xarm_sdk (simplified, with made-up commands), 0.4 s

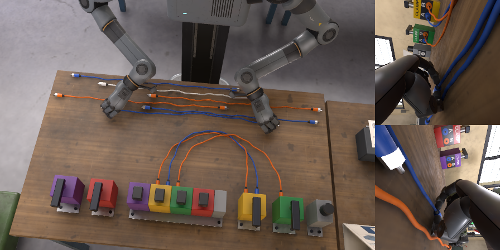R 380 -350 6, 4 -68 -73, 96 -18 23, 3, tips 16 31 108, 25 58 109, 6 44 75, -13 41 66. L 380 294 6, 8 68 -73, -97 -12 -22, 4, tips 15 -30 108, 25 -58 109, 6 -44 75, -13 -40 67. Base. Camera 992 -3 1234, -43 -2 -90, -10 99 2
right.set_servo_cartesian([380.5, -350.2, 5.9, 162.8, 40.2, 68.1])
right.set_gripper_position(31)
right.move_thumb(16.5, 30.8, 107.8)
right.move_index(24.9, 57.6, 109.2)
right.move_middle(5.6, 44.0, 74.8)
right.move_ring(-13.2, 40.7, 66.4)
left.set_servo_cartesian([380.4, 294.5, 5.7, -163.5, 40.5, -72.3])
left.set_gripper_position(38)
left.move_thumb(15.2, -30.1, 107.8)
left.move_index(24.9, -58.1, 109.1)
left.move_middle(5.6, -43.8, 74.9)
left.move_ring(-13.1, -40.4, 66.7)
base.move(0.0, 0.0, 0.0)

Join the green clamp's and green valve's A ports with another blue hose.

right.set_servo_cartesian([383.3, -342.4, 14.9, 163.6, 40.4, 69.1])
right.set_gripper_position(0)
right.move_thumb(19.7, 46.5, 99.7)
right.move_index(23.8, 42.9, 99.3)
right.move_middle(5.6, 44.0, 71.8)
right.move_ring(-13.2, 40.7, 63.4)
left.set_servo_cartesian([381.9, 292.8, 13.1, -163.8, 40.9, -73.1])
left.set_gripper_position(0)
left.move_thumb(18.4, -38.5, 105.0)
left.move_index(24.8, -49.9, 105.4)
left.move_middle(5.6, -43.8, 72.9)
left.move_ring(-13.2, -40.5, 66.3)
